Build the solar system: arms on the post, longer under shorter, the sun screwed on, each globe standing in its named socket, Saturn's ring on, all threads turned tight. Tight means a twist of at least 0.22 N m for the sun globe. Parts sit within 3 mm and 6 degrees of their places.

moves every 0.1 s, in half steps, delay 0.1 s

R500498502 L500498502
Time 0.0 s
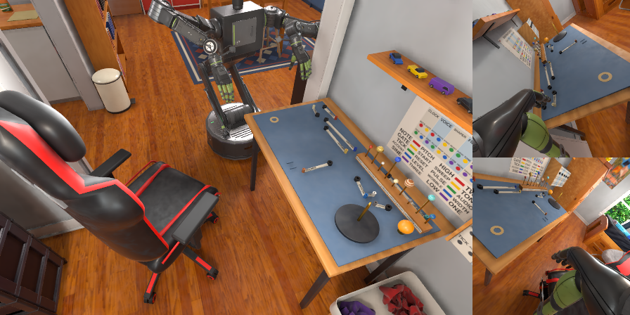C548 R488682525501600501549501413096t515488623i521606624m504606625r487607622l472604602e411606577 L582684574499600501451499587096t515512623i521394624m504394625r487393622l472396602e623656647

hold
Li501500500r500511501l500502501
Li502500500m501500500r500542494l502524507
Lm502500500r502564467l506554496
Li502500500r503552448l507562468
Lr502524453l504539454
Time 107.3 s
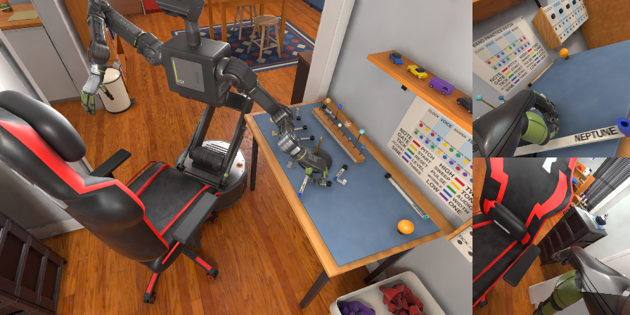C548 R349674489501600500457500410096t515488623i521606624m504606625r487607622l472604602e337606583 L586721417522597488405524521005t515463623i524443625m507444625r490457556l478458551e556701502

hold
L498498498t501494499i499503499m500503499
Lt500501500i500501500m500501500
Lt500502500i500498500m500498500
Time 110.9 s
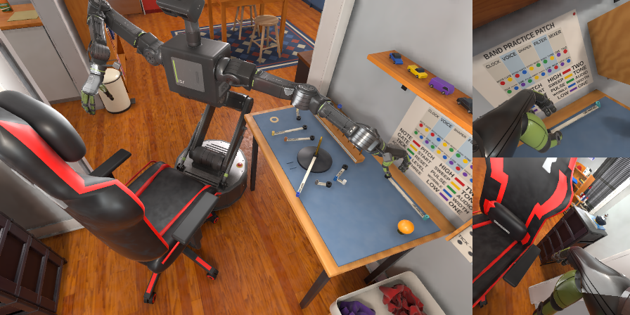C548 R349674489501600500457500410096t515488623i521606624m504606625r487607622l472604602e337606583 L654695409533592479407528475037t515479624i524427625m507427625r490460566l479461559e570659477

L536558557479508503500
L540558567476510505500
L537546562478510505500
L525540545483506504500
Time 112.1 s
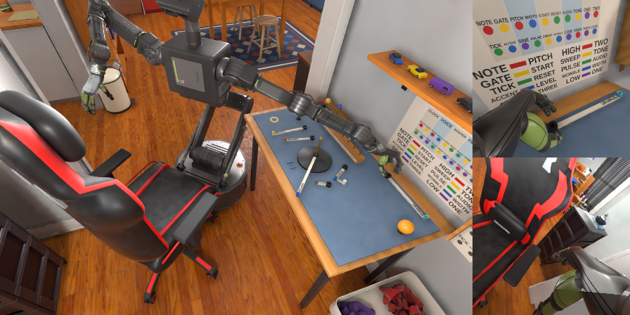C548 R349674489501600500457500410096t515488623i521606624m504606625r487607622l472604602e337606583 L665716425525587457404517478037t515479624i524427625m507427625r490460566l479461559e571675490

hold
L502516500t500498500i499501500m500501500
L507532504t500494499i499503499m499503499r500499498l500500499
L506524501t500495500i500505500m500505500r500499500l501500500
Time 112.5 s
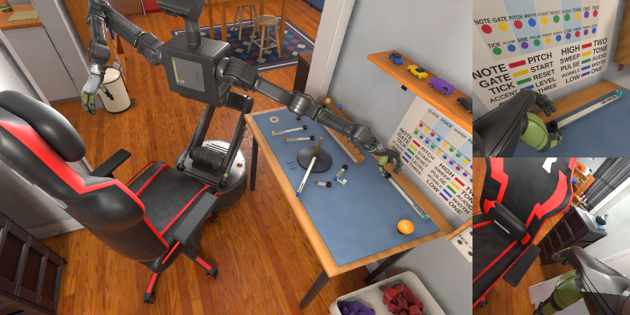C548 R349674489501600500457500410096t515488623i521606624m504606625r487607622l472604602e337606583 L666719426525587457404517479036t515478624i524428625m507428625r490460566l479461559e570675488

Lm500505500
Lt500498501i500503501m500504501r500500501l500500501
Lt500497500i500505500m500505500
Lt500497500i500505500m500505500
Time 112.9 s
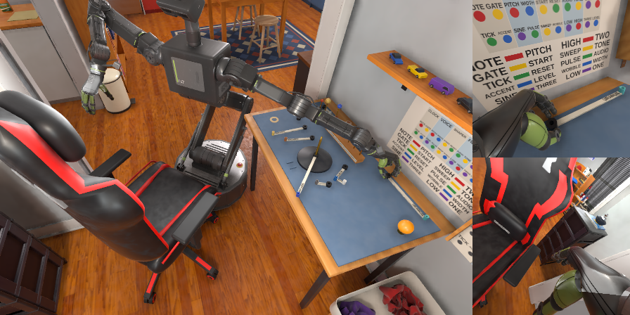C548 R349674489501600500457500410096t515488623i521606624m504606625r487607622l472604602e337606583 L666721425525587457404517479026t515474624i524433626m506433626r490459566l479461560e570675487

Lt500496500i500506500m500506500
Lt499496500i500505500m500505500
Lt499501500i500506500m500500499
Li500506500
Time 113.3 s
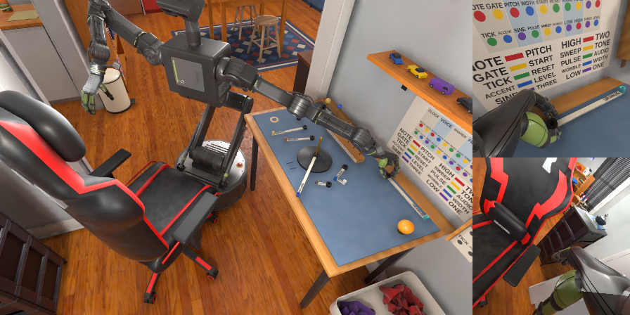C548 R349674489501600500457500410096t515488623i521606624m504606625r487607622l472604602e337606583 L666721426525587457404517479019t516472625i524439626m507437626r490459566l478461560e570675487

Li500506500
Li500506500
Lt499498500i500502499
Lt500494499i499503498m500502499r500500499l501500499
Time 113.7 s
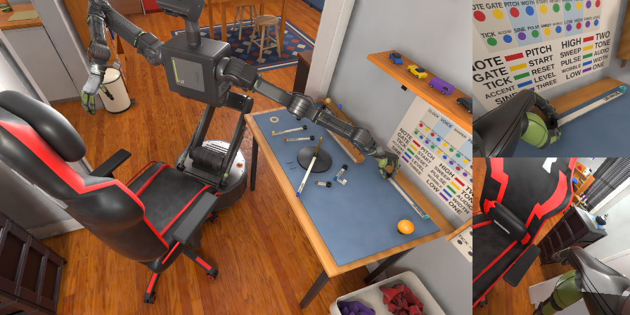C548 R349674489501600500457500410096t515488623i521606624m504606625r487607622l472604602e337606582 L666721426525587457404517479017t516473624i524445626m507436625r490459566l478461560e570675487

Lt500489498i498504498m500504499r500500497l501500497
hold
L494498499i499505499m499505499r500500497l501500497
L473498492500506500500t500491497m499506498r500500497l501500497
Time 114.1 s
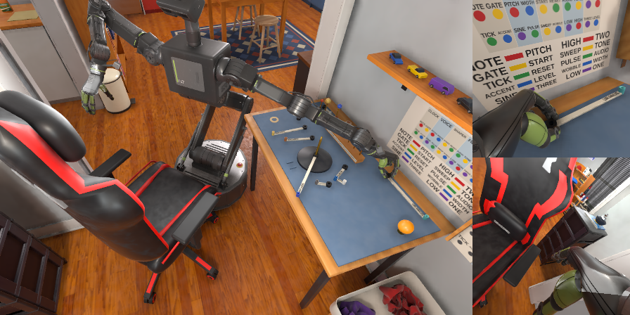C548 R349674489501600500457500410096t515488623i521606624m504606625r487607622l472604602e337606583 L666721425525587457404517479014t515470624i523446625m507437625r490459563l479461557e570675488

L450498485500514500500t501491498i499506498m499508498
L442498483500516500500t501491497m500509497r500500497l500500498e498532555
L446496484500514500500m500508497r500500497l500500498e498522545
L466496488500510500500t500490497l500500498
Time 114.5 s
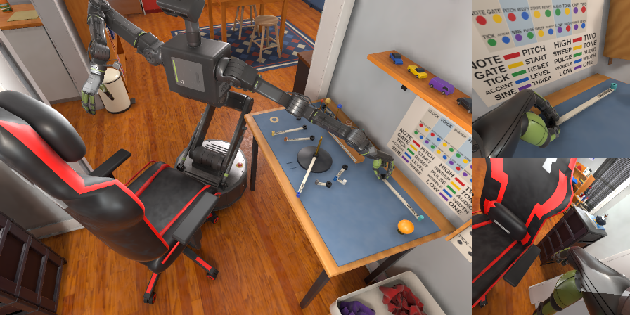C548 R349674489501600500457500410096t515488623i521606624m504606625r487607622l472604602e337606583 L656721423521587455402517488010t516468624i523449625m506438625r491460560l479461554e570682498

Li500502499r500499497l500499498
hold
hold
Lt499490498r499499499l500499499
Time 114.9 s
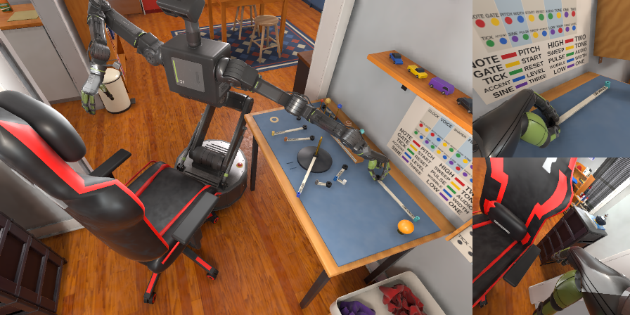C548 R349674489501600500457500410096t515488623i521606624m504606625r487607622l472604602e337606583 L654721422520587455402517490010t516468624i523450624m506438625r491459557l479460552e570682499

hold
Lt498494499i500499501m500506498r499499499l500499499
L498496502r500499499
Lr500499500
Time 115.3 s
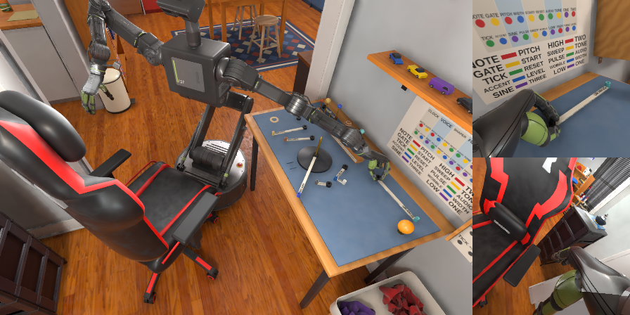C548 R349674489501600500457500410096t515488623i521606624m504606625r487607622l472604602e337606583 L654720422520587455402517491011t516469624i524449625m506438625r490458556l478459551e570682500

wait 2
Lt499497499m500503499
Lt500499500m500501500
Lt500502500i500498500m500498500
Lt500504500i500495500m500496500
Lt500510500i500483500m500489500r500501502l500501501
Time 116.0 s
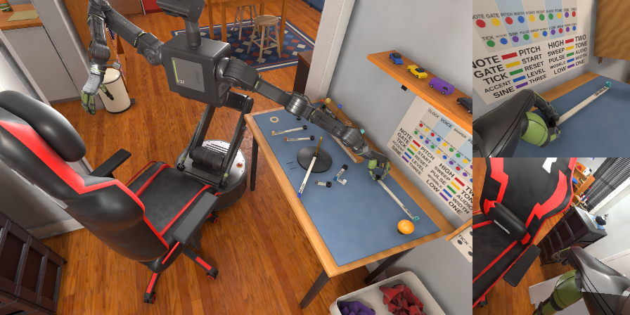C548 R349674489501600500457500410096t515488623i521606624m504606625r487607622l472604602e337606583 L654720422520587455402517491015t516471625i523447625m506436626r490457556l478459551e570682500

Lt500510500i500485501m500490500r500502503l501503503
Lt500505500i500486500m500496500r500502507l500502505
Lt499501500
Lr500500503l500500502
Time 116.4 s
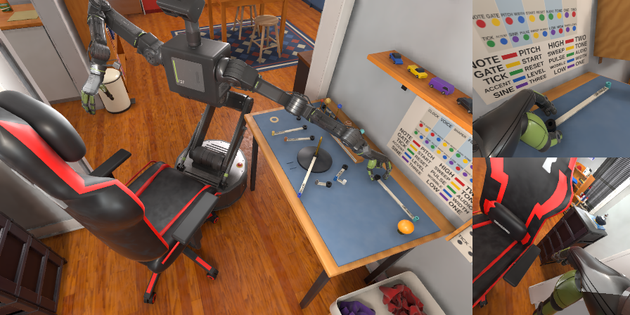C548 R349674489501600500457500410096t515488623i521606624m504606625r487607622l472604602e337606583 L654720422520587455402517491035t516478624i524430625m506428626r490460562l478461555e570682500

Lr500500502l500499503
Lr500500502
L498496500
Lt499499500r500500502l501500501
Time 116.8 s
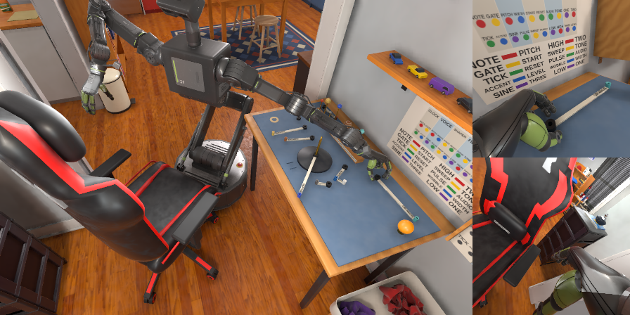C548 R349674489501600500457500410096t515488623i521606624m504606625r487607622l472604602e337606583 L654720422520587455402517491035t515478625i524429625m506429626r490460565l478460558e570682500

hold
L498484500502500500500t500502500i500498500m500498500
L498458500506500501500l500501501
L497444497514498503500
L497452497523496505500
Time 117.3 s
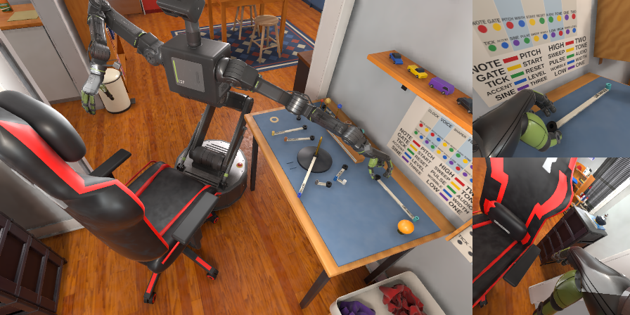C548 R349674489501600500457500410096t515488623i521606624m504606625r487607622l472604602e337606583 L654715423519589458402517491037t515479625i524427625m506427626r490460566l479461559e571679499

L498464500531496509500
L498476500537498510500
L496488499535498510500
L496502499529498507500
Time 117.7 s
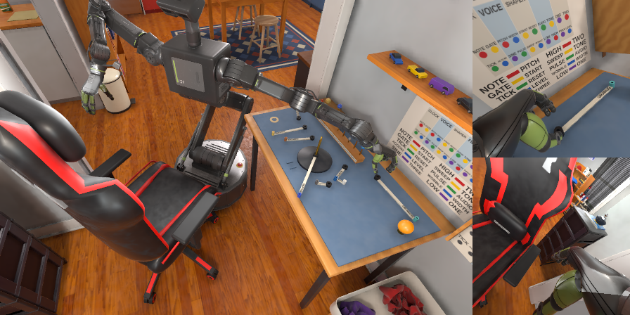C548 R349674489501600500457500410096t515488623i521606624m504606625r487607622l472604602e337606583 L653709423514597480401512492038t515480625i524427625m506427626r490460566l478461560e573668488

L498518502521498505500
L500536502512498503500
L500536500
hold
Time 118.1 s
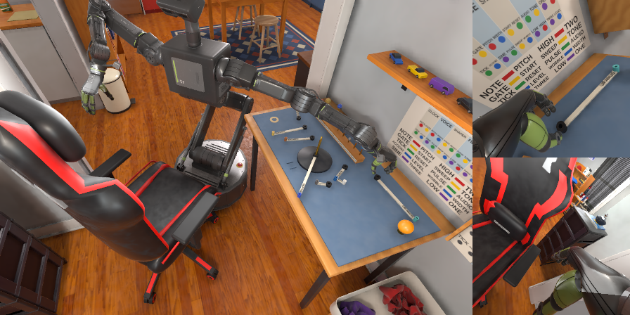C548 R349674489501600500457500410096t515488623i521606624m504606625r487607622l472604602e337606583 L653715424511599494401510492038t515480625i524427625m506427626r490460566l478461560e571665482

L496500499
hold
L498498500
hold
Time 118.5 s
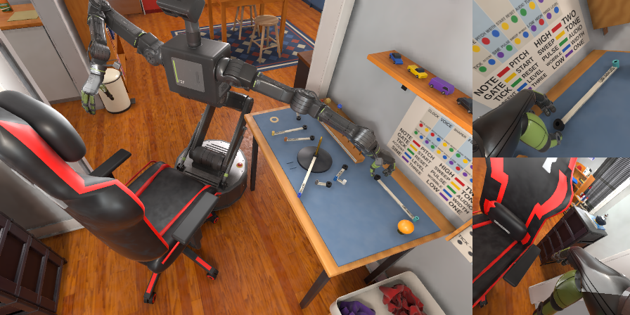C548 R349674489501600500457500410096t515488623i521606624m504606625r487607622l472604602e337606583 L653716424511599493401510492038t515480625i524427625m506427626r490460566l478461560e571665482

hold
L498514500t500496499i500501500m500502499
L498530500t501488498i500504499m500506498r500500498l501499498
L498524502t500495500i500504500m500505500r500500501l501500500
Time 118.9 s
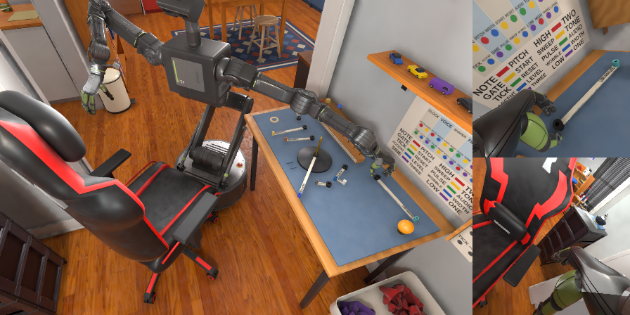C548 R349674489501600500457500410096t515488623i521606624m504606625r487607622l472604602e337606583 L653719424511599494401510492036t515478624i524427625m506428625r490460566l478461560e570666480

L498506500t500497501i500504501m500504501r500500501
Lt500500501i500503501m500503501r500500501l500500501
Lt500498500i500504500m500505500
Lt500496500i500506500m500505500
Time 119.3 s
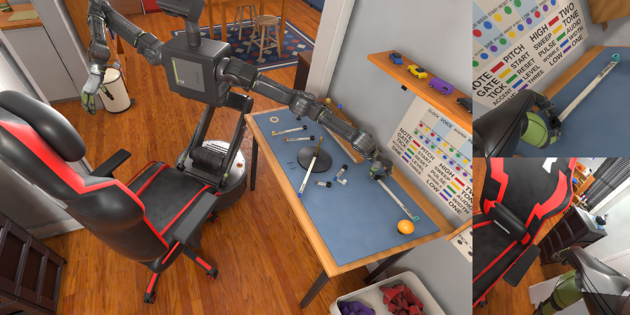C548 R349674489501600500457500410096t515488623i521606624m504606625r487607622l472604602e337606583 L653721424511599493401510492025t515472624i524432626m506433625r490460566l479461560e570666480

Lt500496500i500506500m500505500
Lt500496500i500505500m500505500
Lt500499499i500502499m500501499
Lt501488496i499506498m500506497r500500498l500500499
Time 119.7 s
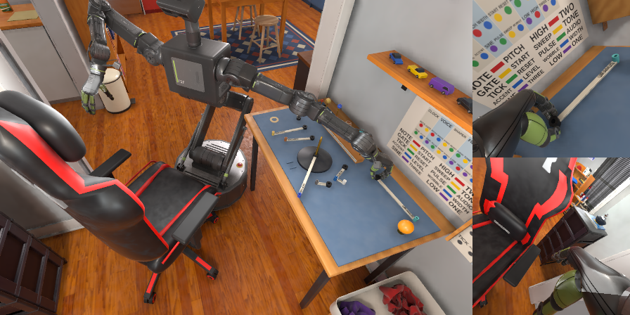C548 R349674489501600500457500410096t515488623i521606624m504606625r487607622l472604602e337606583 L653721424511599493401510492018t515471625i524437626m506438626r490460566l479461560e570666480

Lt502477492i498511496m500510495r500500497l500500497
Lt503471489i498514495m500513494l501500497
L498494500t503473489r500500497
L498480500m499513494r500500497l501499498
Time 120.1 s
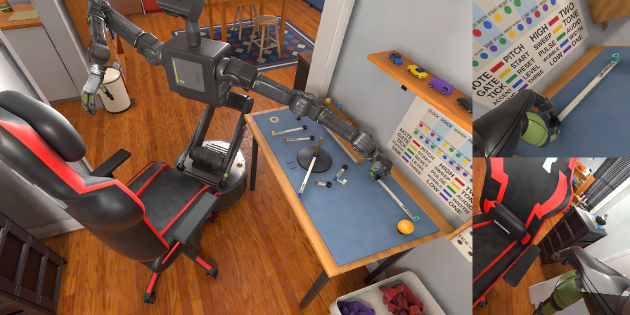C548 R349674489501600500457500410096t515488623i521606624m504606625r487607622l472604602e337606583 L653721424511599493401510492015t516468624i524438625m507438625r490460563l479461557e570666480

L498464500t502474490i497514495l501500498
L496460499r500500497l500500498
L496466501r500500497l500500498e508484510
L498478500
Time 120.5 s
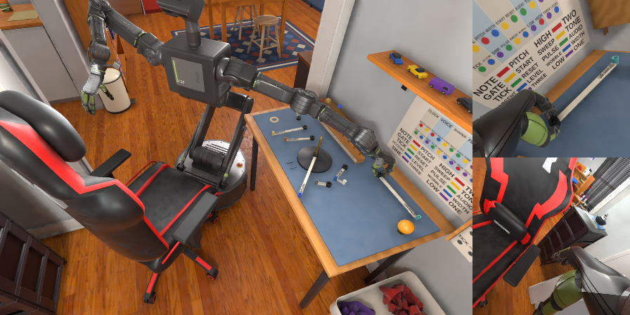C548 R349674489501600500457500410096t515488623i521606624m504606625r487607622l472604602e337606583 L653715424511599493401510492015t515468624i524438625m506438625r490460560l479460554e572663482

L498490500t503474490r500499497l500499498
hold
hold
L491504486501502496500r499499499l500499499
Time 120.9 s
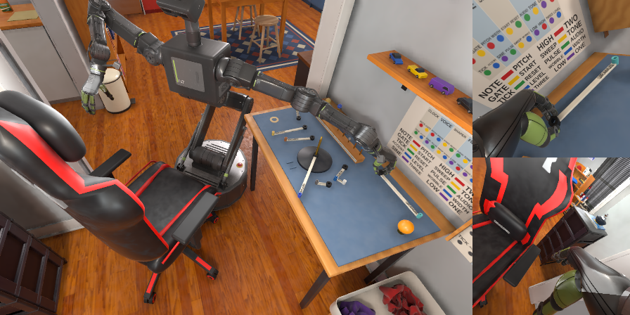C548 R349674489501600500457500410096t515488623i521606624m504606625r487607622l472604602e337606583 L654713424511599493401510492015t515468624i524438625m506438625r490459557l479459552e572663482

L484512470504502493500
L481512465504502491500
L483512467502502490500r500498499
L483512467504504491500
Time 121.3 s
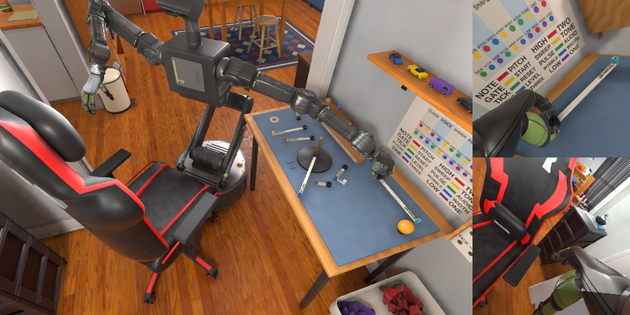C548 R349674489501600500457500410096t515488623i521606624m504606625r487607622l472604602e337606583 L651716418516599496401516494015t515468624i524438625m506438625r490458557l478459551e570663478

L483510467504504491500
L484508470502502492500
L485508474502502492500
L489502483501506496500
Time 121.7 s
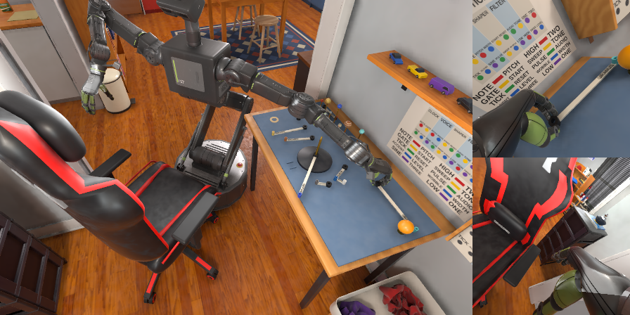C548 R349674489501600500457500410096t515488623i521606624m504606625r487607622l472604602e337606583 L648719412522597497403522496015t515468624i524438625m506438625r490457556l478459551e567665473

L490500490500510498500
L491496494500512500500
L491496494500512500500
L491496494500512500500
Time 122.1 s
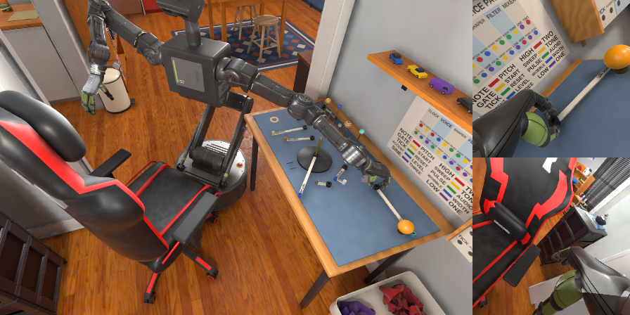C548 R349674489501600500457500410096t515488623i521606624m504606625r487607622l472604602e337606583 L646719409523597496403523504015t516468624i524438625m506438625r490457556l478459551e568665475

L489498493500512500500
L489498493500514500500
L489498493500514502500
L491498494500512502500
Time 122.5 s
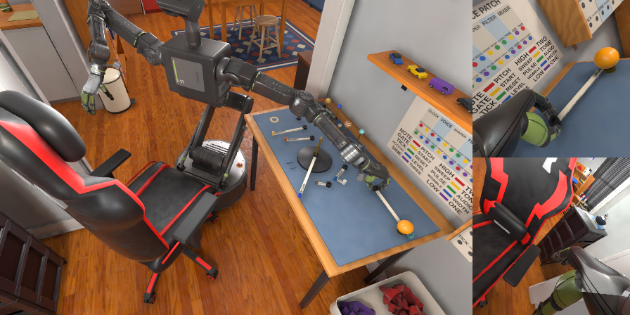C548 R349674489501600500457500410096t515488623i521606624m504606625r487607622l472604602e337606583 L644719408523597494404523513015t517468624i524438625m506439625r490457556l478459551e570664479

L491498494500512500500e505498513
L491498494500514500500t499474489m500511495e507496514
L491496494500512500500
L491496494498512500500
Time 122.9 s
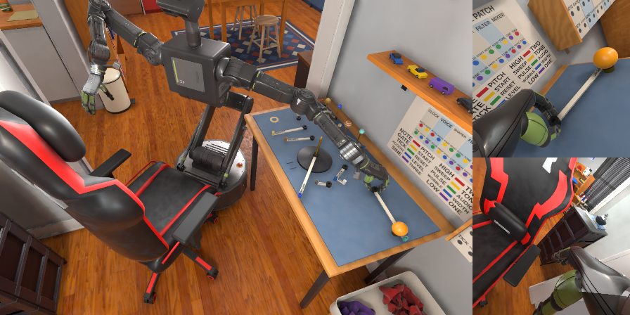C548 R349674489501600500457500410096t515488623i521606624m504606625r487607622l472604602e337606583 L643719407521597492405523522015t517468624i524438625m506439625r490457556l478459551e571664482

L491498494500512502500
L491498494500512502500
L491496494500514502500
L491498496500514502500
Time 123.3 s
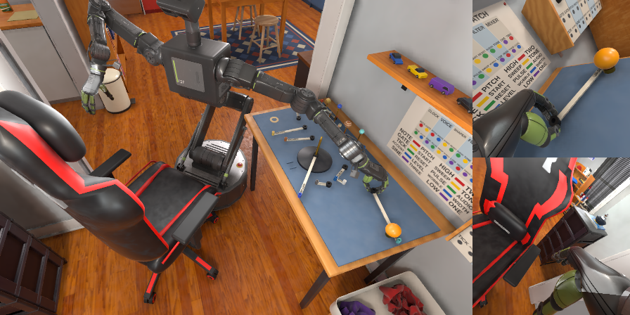C548 R349674489501600500457500410096t515488623i521606624m504606625r487607622l472604602e337606583 L641719405519598490407522531015t517468624i524438625m506439625r490457556l478459551e572665484

L491498494500512502500
L491496494500512502500
L491496494500512502500
L493498494500512500500
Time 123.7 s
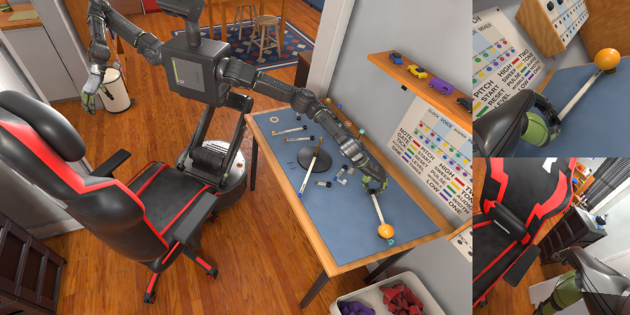C548 R349674489501600500457500410096t515488623i521606624m504606625r487607622l472604602e337606583 L639719404517598488410520539015t517468624i524438625m506439625r490457556l478459551e572666486

L491498494500512500500t499475490
L491498494500512502500
L491498494500514502500
L492498492500514502500
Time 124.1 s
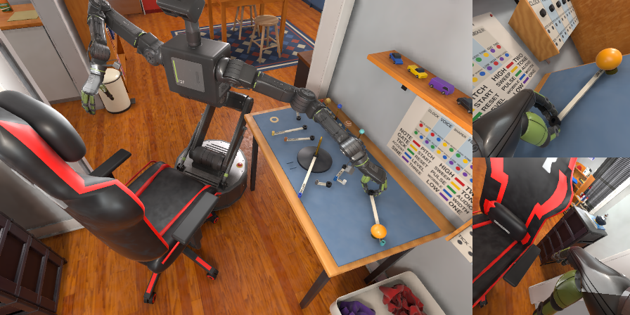C548 R349674489501600500457500410096t515488623i521606624m504606625r487607622l472604602e337606583 L638720403514598486414519548015t516468624i524438625m506439625r490457556l478459551e572667487

L491496494502512502500
L491496494502512502500
L491498494500512502500
L492498492500512500500
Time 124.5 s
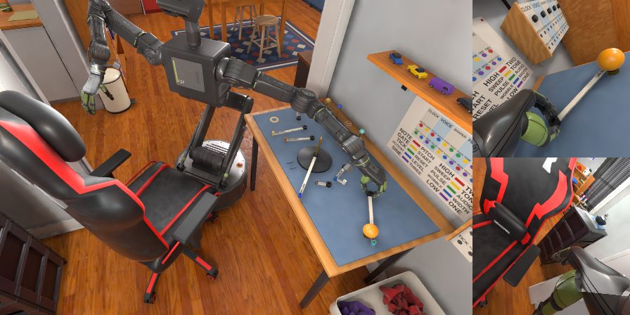C548 R349674489501600500457500410096t515488623i521606624m504606625r487607622l472604602e337606583 L636720401511598486419517556015t516468624i524438625m506438625r490457556l478459551e572667487

L492498492500512500500
L491496494500512502500
L491496494502512502500
L491498494502514502500
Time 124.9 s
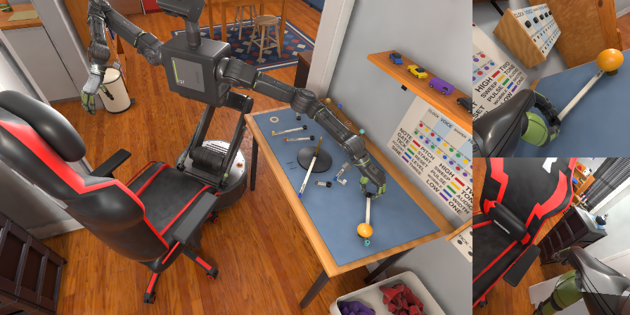C548 R349674489501600500457500410096t515488623i521606624m504606625r487607622l472604602e337606583 L635720400509598485424516563015t516468624i524438625m506438625r490457556l478459551e572667486

L491498494500514502500
L493498494500512502500
L491496494502512500500
L490496492502512500500
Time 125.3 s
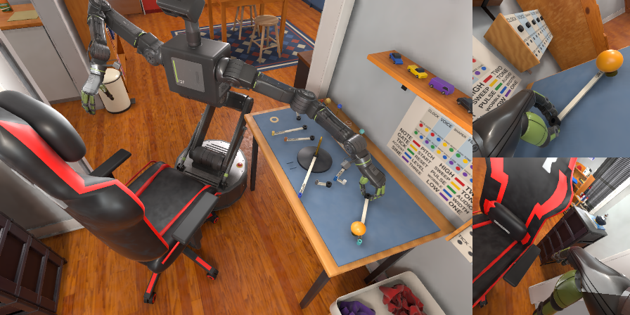C548 R349674489501600500457500410096t515488623i521606624m504606625r487607622l472604602e337606583 L634720398506599485430515570015t516468624i524438625m506438625r490457556l478459551e572667485

L491496494502512502500
L493496494500512502500
L491498494500512500500
L491500494502512500500
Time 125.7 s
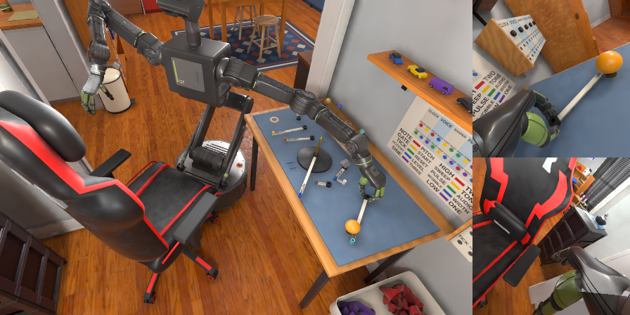C548 R349674489501600500457500410096t515488623i521606624m504606625r487607622l472604602e337606583 L632720397504599485437514576015t516468624i524438625m506438625r490457556l478459551e571667484

L491498494502512502500
L491496494502512502500
L491496494502512500500
L491496494502512500500
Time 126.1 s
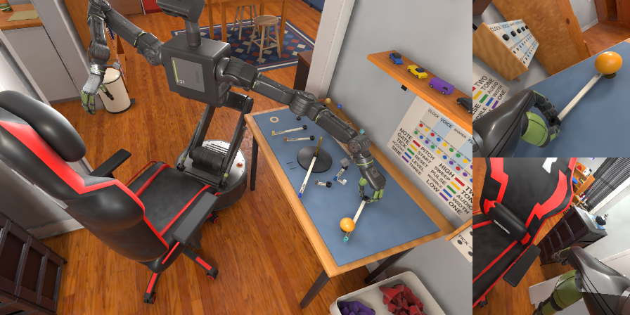C548 R349674489501600500457500410096t515488623i521606624m504606625r487607622l472604602e337606583 L630720396501599486444512582015t516468624i524438625m506438625r490457556l478459551e570667481

L493498494502512502500
L495498497
L496496499500502500500
hold
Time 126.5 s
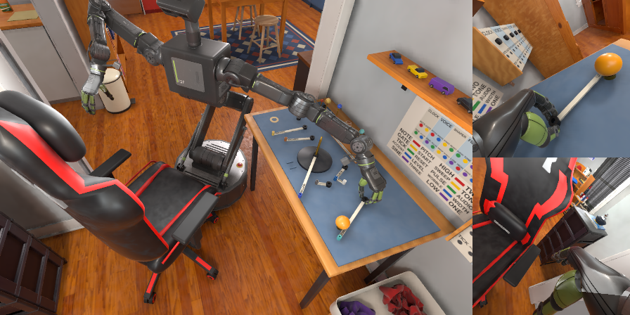C548 R349674489501600500457500410096t515488623i521606624m504606625r487607622l472604602e337606583 L629720395499599487449511585015t515468624i524438625m506438625r490457556l478459551e569666478

hold
L503496507498490498500
L508492510498480498500
L506482510498484498500e513488523
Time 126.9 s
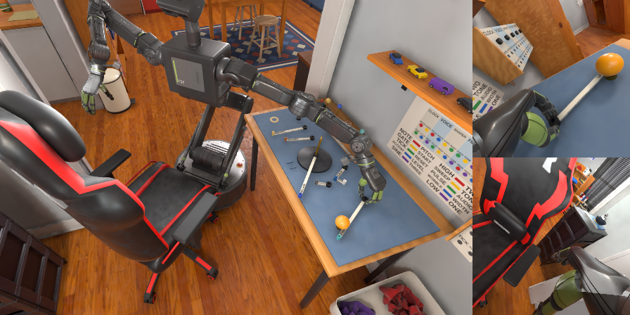C548 R349674489501600500457500410096t515488623i521606624m504606625r487607622l472604602e337606583 L630720396501599487445512583015t515468624i524438625m506438625r490457556l478459551e571666481

L501464504498492498500
L498444502500496500500
L498430502
L498424500500500500500
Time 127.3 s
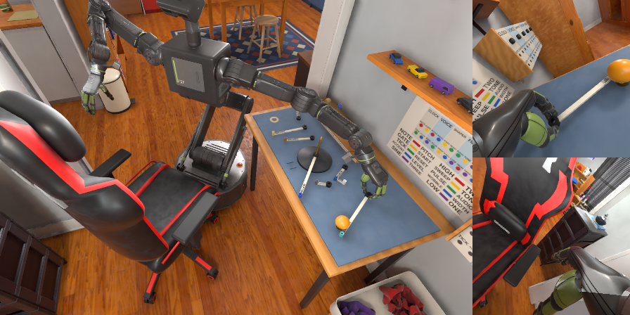C548 R349674489501600500457500410096t515488623i521606624m504606625r487607622l472604602e337606583 L631710397502599486440512579015t513468624i524438625m506437625r490457556l478459551e573663485

L496424501
L488422510500504500500t504475490i497515494m499514494
L478422524500510500500
L468426544502514498500e509514543
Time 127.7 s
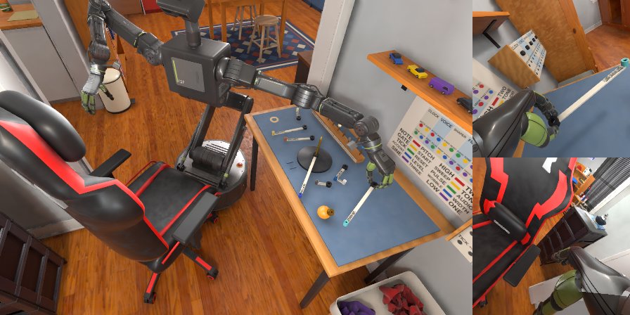C548 R349674489501600500457500410096t515488623i521606624m504606625r487607622l472604602e337606583 L630694398502599486441513580015t513468624i524438625m506437625r490457556l478459551e574662487

L455432562502516498500
L446440574502518500500
L444446577502520500500t505475490e496542546
L441456579502520500500e493542541
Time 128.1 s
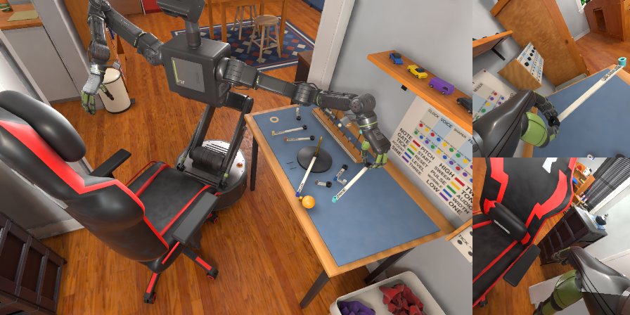C548 R349674489501600500457500410096t515488623i521606624m504606625r487607622l472604602e337606583 L620679412501599486452513587015t513468624i523438625m506438625r490457556l478459551e575669499

L437464580504520501500
L436470584504520501500
L436476584504522501500
L434486585502522500500
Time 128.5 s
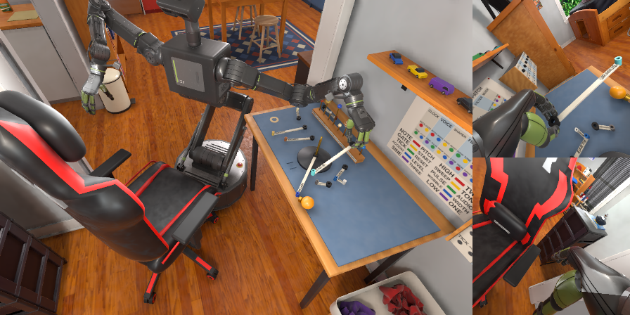C548 R349674489501600500457500410096t515488623i521606624m504606625r487607622l472604602e337606582 L608671431501599487465512593015t514468624i523438625m506438625r490457556l478459551e573677509

L434500582502522500500e484528560
L446518566504520501500e482526560
L460532548504516501500
L475546527502512502500
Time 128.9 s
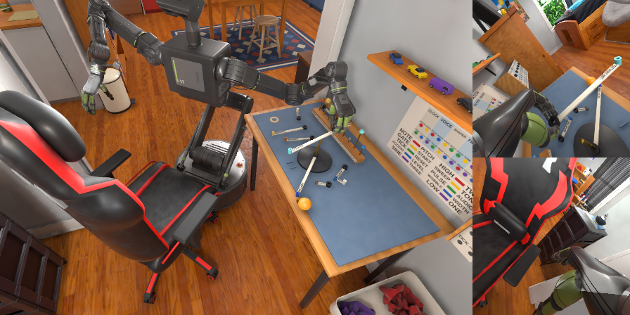C548 R349674489501600500457500410096t515488623i521606624m504606625r487607622l472604602e337606582 L596673448500599488478512597015t514468624i523438625m506438625r490457556l478459551e569684521

L488550508
L494532499
L496508499502502500500
hold
